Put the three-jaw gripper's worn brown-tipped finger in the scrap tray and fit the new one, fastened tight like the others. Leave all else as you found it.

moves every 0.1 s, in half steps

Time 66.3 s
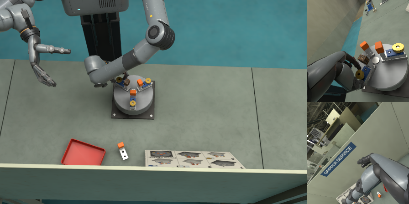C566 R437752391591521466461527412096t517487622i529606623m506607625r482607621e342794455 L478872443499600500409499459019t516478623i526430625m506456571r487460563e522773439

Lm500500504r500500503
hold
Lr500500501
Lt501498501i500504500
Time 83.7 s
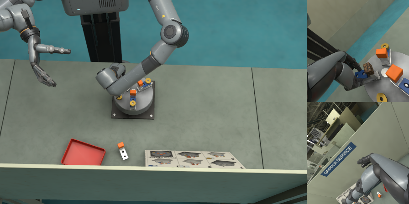C566 R437752391591521466461527412096t517487622i529606623m506607625r482607621e342794456 L480869440500600500472499404010t515472623i525436625m506455563r486458556e537777444

hold
hold
Lt504488497i499514495
Rr501492501
Rr503463497
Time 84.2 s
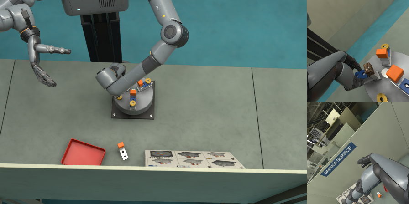C566 R437752391591521466461527412096t517487622i529606623m506607625r482605621e342794456 L480869440500600500472500404010t516473623i525437625m506455563r486457556e538777444

Rr505438472 Li499513496
Rr504448451
Rr501475457
Rr500495477
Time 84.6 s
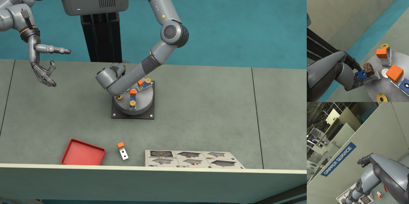C566 R437752391591521466461527412096t517487622i529606623m506607625r487541583e342794456 L480869440500600500472500404010t516473623i525437625m506455563r486457556e538777444

hold
Rr500500495
R506512505500494504500t500505502i499495501m500494500r500501496 L499486502t503491498i499509497
R518532513501484512500t500511502i499489501m500489500 L496464503t502493499i499508498
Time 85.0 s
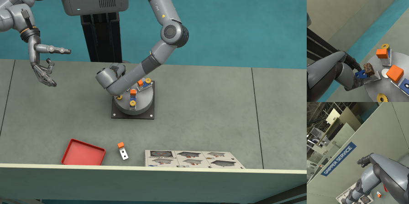C566 R437753391592523467462527412096t517488622i529604624m506605625r487540568e342794456 L480868441500600500472500404011t517473623i525436625m506455563r486457556e538777444

R529556523502472519500t500511502i499488501m500488500 L502442501499496502500t502493499m500500501r500500501e514460503
R538574531503464526500t500511500i499488500m500488500 L516428495496490503500t502491498i499509497
R545582534501458530500t500510500i499489500m500488500 L540424487491480504500t502489498i499510497
R550586534498456530500t500509500i499489500m500488500 L562426480487472507500t502487497i499512496
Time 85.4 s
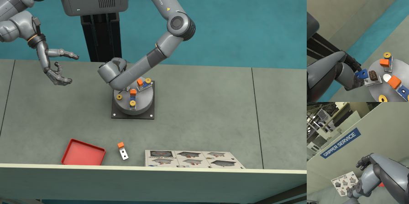C566 R445768398591539490480523405069t517503624i527588625m506589625r487540567e342798457 L483854439498600496479496402011t517473624i525437625m506455564r486457557e546767448

R552586535496456529500t500511500i499489500m500488500 L580438475485464508500t503486497i499513496m500500499r500500499
R553586538496458529500t500510500i499489500m500488500 L591452470483460507500t503485496i499514495
R551584537494458530500t500509500i500495500m500495500 L597470468481456506500t503484496i499515495
R549586536490458529500t500509500i500495500m500495500 L598484466478454504500
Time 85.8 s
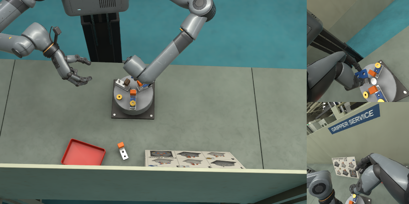C566 R454785405581557514504519402045t517514624i526576625m506576625r487540567e345800454 L499844433495599484505484401010t517473624i525437625m506455563r486457556e564758465

R546586537488458528500t500503499i500496499m500497499e529516479 L598494466477454502500
R548586538486458527500t501517496i499488497m500488497r500500498e532518476 L599502465477454502500
R548586538485458526500t500502500i500499500m500499500r500499500e533516474 L596514466478456500500
R550590539480458526500t501511498i500495500m500496499r500500499e536516473 L593530466479456498500
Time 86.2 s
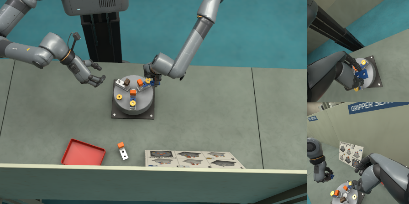C566 R465807415558575531534512407024t518527622i525567623m506567623r487540566e351804449 L523843424503594465541467415010t516473624i525437625m506455563r486457556e574756483

R552588540479458523500t499495501i500505501m500504501r500500501 L590544469479458496500
R551586541478458520500m500503501 L582558472480462495500
R548586542477458520500 L566560475482468495500
R548588542475456519500 L548552480487476495500
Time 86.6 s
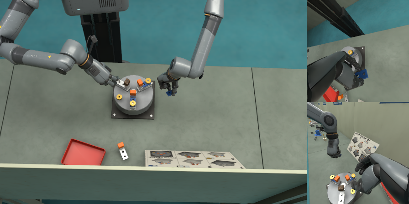C566 R474824423537587533557507418031t517524623i526571624m506571624r487540567e360807444 L540853418516588456560456433010t516473624i525437625m506455563r486457556e577759489

R548588542474458516500 L529534488493486496500
R546586541473460513500e547526488 L511516496496494498500
R541576539477462511500
R533560532480470508500
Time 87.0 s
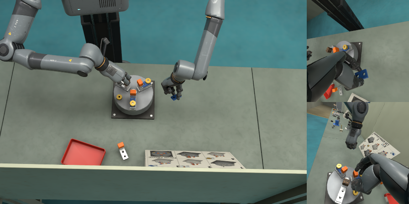C566 R484843431516596524580502439033t517522623i526572624m506572624r487540567e370812441 L545859416522586453565452442010t516473624i525437625m506455563r486457556e577760489

R520540522487480504500
R509518509495492502500
hold
hold
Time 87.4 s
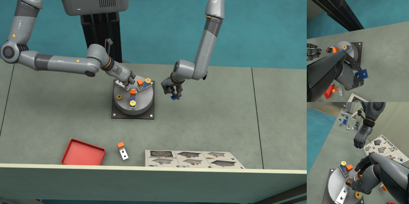C566 R488851434510598518586500450033t517522623i526572624m506572624r487540567e373813440 L545859416522586453565452442010t516473624i525437625m506455563r486457556e577760489

hold
hold
R503518504
R506538505
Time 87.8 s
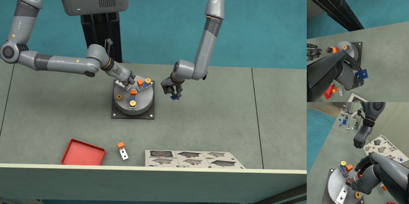C566 R488852434511598518586500449033t517522623i526572624m506572624r487540567e373813440 L545859416522586453565451442010t516473624i525437625m506455563r486457556e577760489

R507548504
R505548503500502500500
R504542502
R501532503e503516513
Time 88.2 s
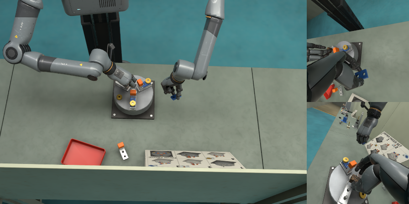C566 R490862435511598518586500449033t517522623i526572624m506572624r487540567e374817442 L545859416522586453565452442010t516473624i525437625m506455563r486457556e577760489

R499528502
R499522502
R500512500
hold
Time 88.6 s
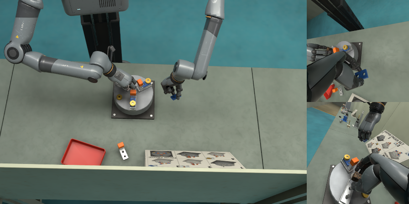C566 R490867435511598518586500449033t517522623i526572624m506572624r487540567e374819444 L545859416522586453565452442010t516473624i525437625m506455563r486457556e577760489

hold
hold
Rt500504500i500496500m500495500
hold
Rt500504500i500496500m500495500
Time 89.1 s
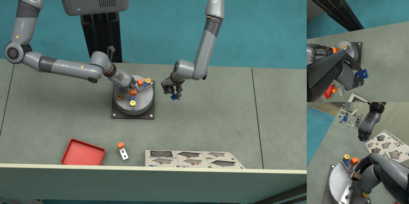C566 R490867435511598518586500449027t517525623i526569624m506568624r487540567e374819444 L545859416522586453565452442010t516473624i525437625m506455563r486457556e577760489

Rt500503500i500496500m500495500
Rt500503500i500496500m500495500
Rt500503500i500496500m500495500
Rt500503500i500496500m500495500
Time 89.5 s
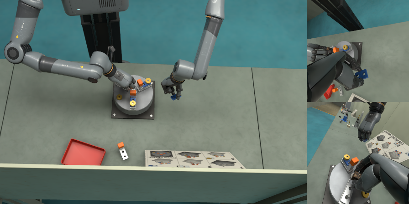C566 R490867435511598518586500449019t517528623i525564624m506563625r487540567e374819444 L545859416522586453565452442010t516473624i525437625m506455563r486457556e577760489

Rt500498500i500496500m500500499
Ri500496500m500501499
Rt500503500i500499500m500498500
Rt501511498i500497499m500494499r500500498
